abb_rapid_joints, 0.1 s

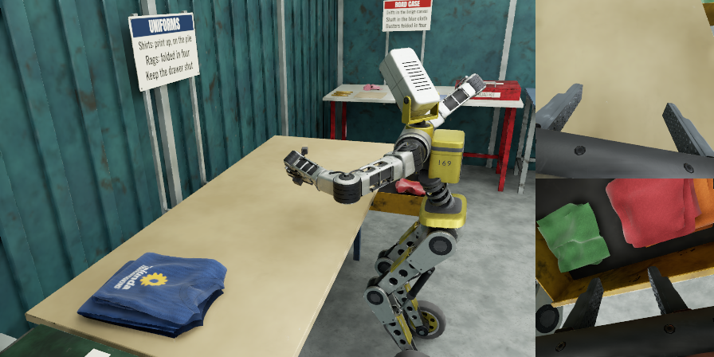R joints 51 147 -99 124 115 -54 -30, 38 -492 852, 0 19 -98, -14 -97 -18, 57. L joints 78 63 -77 101 122 -67 -74, 441 171 937, 0 -70 -71, -97 18 -18, 100. Torso joints 346. Base. Camera -108 1711 1620, 40 -84 -37, -91 -41 -5
T_ROB_R: MoveAbsJ [51.0,146.6,-98.5,123.7,115.5,-54.0,-30.2], vmax, fine, tool0;
T_ROB_R: g_MoveTo 56.5;
T_ROB_L: MoveAbsJ [77.9,62.7,-77.1,101.2,122.1,-66.9,-74.0], vmax, fine, tool0;
T_ROB_L: g_MoveTo 100.3;
Set_torso [346.0];
Set_base [0.0,0.0,0.0];

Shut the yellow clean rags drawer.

T_ROB_R: MoveAbsJ [39.4,146.7,-98.0,123.6,125.6,-45.7,-37.3], vmax, fine, tool0;
T_ROB_L: MoveAbsJ [78.0,62.8,-77.1,101.4,122.0,-66.9,-73.8], vmax, fine, tool0;
Set_base [0.1,0.0,0.0];
